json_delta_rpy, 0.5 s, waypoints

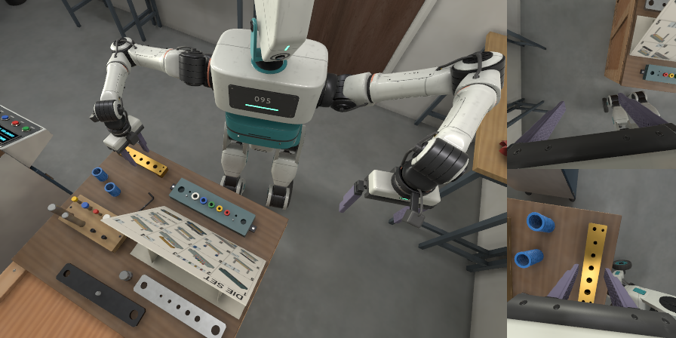R 251 -448 49, 0 0 -100, -96 28 0, 62. L 407 330 298, 0 0 -100, 0 -100 0, 128. Base. Camera 678 58 910, -47 -6 -88, -19 98 4

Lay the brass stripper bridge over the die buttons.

{"right": {"position": {"x": 1.2, "y": -1.2, "z": -32.3}, "rotation": {"roll": -0.4, "pitch": 0.2, "yaw": -0.3}}, "left": {"position": {"x": 0.0, "y": 0.1, "z": -0.1}}, "base": {"forward": -0.2, "left": 0.0, "turn_left": 0.0}}
